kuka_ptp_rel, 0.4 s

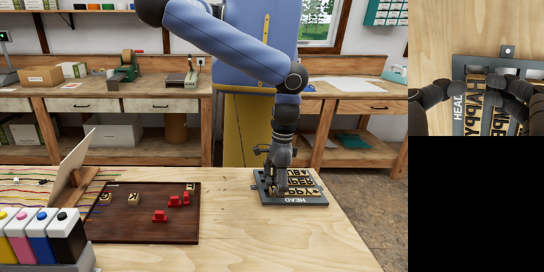R joints 97 4 -115 100 -64 0 -9, 667 149 37, 5 0 -100, -97 -24 -5, 26, tips 0 -25 159, 15 23 160, -15 23 161. Torso joints 721. Base. Camera 1360 93 554, -87 -23 -44, -25 97 0

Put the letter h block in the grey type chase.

PTP_REL {A1 -0.69, A2 -0.64, A3 0.10, A4 -2.23, A5 -0.34, A6 2.58, A7 -1.37}
GRIP(11.3)
